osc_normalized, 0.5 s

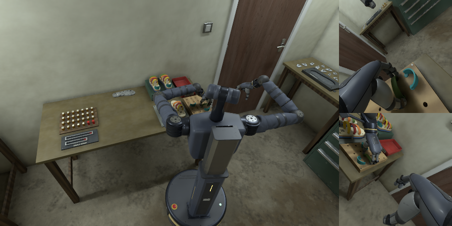R 461 -331 169, 0 0 -100, 82 57 0, 82, tips 15 -2 124, 24 95 125, 6 95 125, -10 41 66, -21 39 59. L 520 -80 19, 0 0 -100, -28 96 0, 61, tips 15 -7 124, 25 -82 125, 7 -83 126, -10 -40 66, -21 -39 60. Base. Camera -714 337 1143, 71 -7 -70, -6 -100 4

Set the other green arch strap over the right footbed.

[0.000, 0.000, 0.000, 0.000, 0.000, 0.000, -0.70, 0.000, 0.000, 0.000, 0.000, 0.000, 0.000, 0.000, 0.000, 0.000, 0.000, 0.000, 0.000, 0.000, 0.000, 0.000, -0.001, 0.002, 0.126, 0.000, 0.000, 0.000, 0.03, 0.005, -0.050, -0.006, -0.005, 0.012, -0.002, 0.000, 0.001, -0.005, 0.000, 0.000, -0.030, 0.003, 0.000, -0.028, 0.000, 0.000, 0.000]
